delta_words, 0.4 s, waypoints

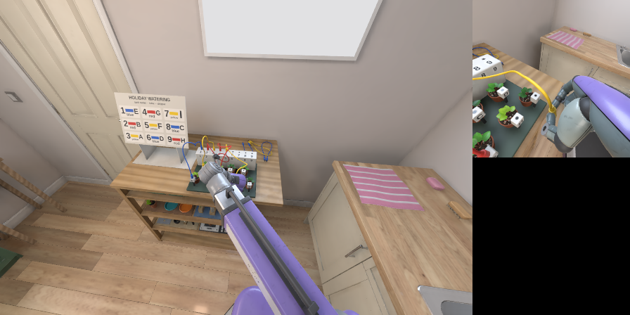R 1 616 485, -9 91 42, 100 9 2, 0, tips 17 37 104, 19 58 104, 7 33 70, -8 29 65, -17 31 56. Base. Head 18 43. Camera 1686, 0 68 74, 100 0 0

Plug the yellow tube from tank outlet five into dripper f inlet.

R left 76 down 8 away 29 tipaway 8 ccw 15 tipleft 5t502513492i503487492m500500500r500500499l500500501 B500500500
